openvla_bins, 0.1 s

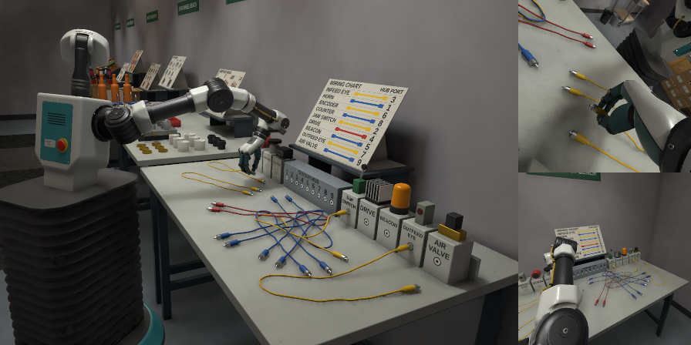R -34 -8 1607, -3 95 30, -77 17 -61, 9, tips 16 36 123, 23 60 125, 6 60 124, -10 42 56, -22 41 51. Base. Camera 522, 3 -96 -29

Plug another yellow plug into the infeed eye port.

124 128 124 129 105 121 0 128 128 128 128 128 128 128 128 128 128 128 128 128 128 128 128 128 128
